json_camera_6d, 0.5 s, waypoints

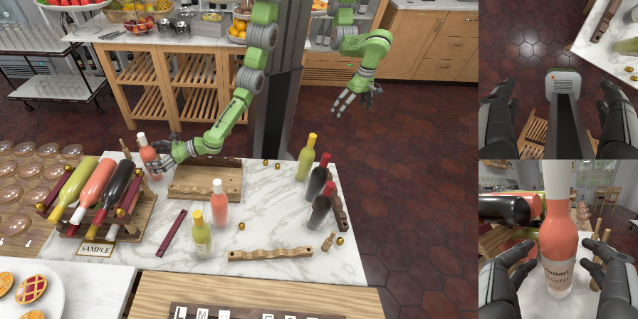R -345 -3 957, -96 26 8, -14 -72 68, 73, tips 19 -45 147, 18 45 147, -18 45 147, -18 -45 147. L 453 -205 982, 0 69 73, -93 27 -26, 126, tips 18 74 147, 18 -74 147, -18 -74 147, -18 74 147. Base. Camera 809, 0 -69 -73
{"right": {"position": [-0.345, -0.003, 0.957], "rotation": [-0.234, -0.640, -0.732, -0.135, -0.724, 0.677], "gripper": 0.073, "thumb": [0.019, -0.045, 0.147], "index": [0.018, 0.045, 0.147], "middle": [-0.018, 0.045, 0.147], "ring": [-0.018, -0.045, 0.147]}, "left": {"position": [0.453, -0.205, 0.982], "rotation": [0.374, 0.676, -0.635, -0.927, 0.271, -0.258], "gripper": 0.126, "thumb": [0.018, 0.074, 0.147], "index": [0.018, -0.074, 0.147], "middle": [-0.018, -0.074, 0.147], "ring": [-0.018, 0.074, 0.147]}, "base": [0.000, 0.000, 0.000]}

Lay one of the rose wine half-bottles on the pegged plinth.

{"right": {"position": [-0.348, -0.003, 0.958], "rotation": [-0.236, -0.640, -0.731, -0.136, -0.723, 0.677], "gripper": 0.046, "thumb": [0.019, -0.037, 0.147], "index": [0.018, 0.036, 0.147], "middle": [-0.018, 0.036, 0.147], "ring": [-0.018, -0.037, 0.147]}, "left": {"position": [0.454, -0.206, 0.982], "rotation": [0.374, 0.675, -0.636, -0.927, 0.270, -0.259], "gripper": 0.126, "thumb": [0.018, 0.074, 0.147], "index": [0.018, -0.074, 0.147], "middle": [-0.018, -0.074, 0.147], "ring": [-0.018, 0.074, 0.147]}, "base": [0.000, 0.000, 0.000]}
